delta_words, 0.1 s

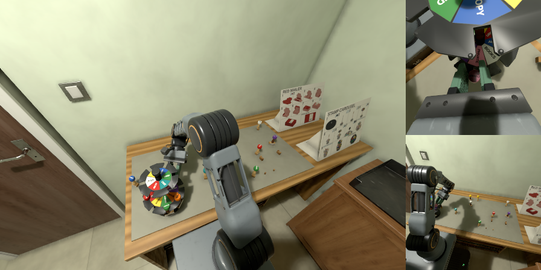R -130 540 352, -13 65 -75, -99 0 16, 24. Base. Camera 674, 0 66 75, 100 0 0

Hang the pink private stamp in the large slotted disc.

R left 6 down 2 near 13 close 24 B500500500
